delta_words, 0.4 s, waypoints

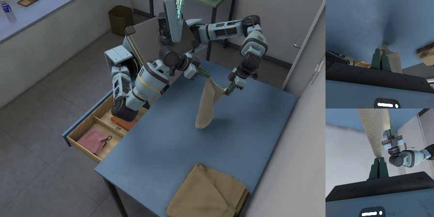R 176 778 826, 81 58 8, -10 0 100, 3. L 314 981 903, -39 92 -11, -4 -13 -99, 3. Base. Camera 1962, -2 77 63, 100 3 0

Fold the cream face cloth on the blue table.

R left 11 near 13 cw 2 tipleft 1 close 1 L up 27 away 16 tipnear 3 ccw 12 tipright 5 close 1 B500500500
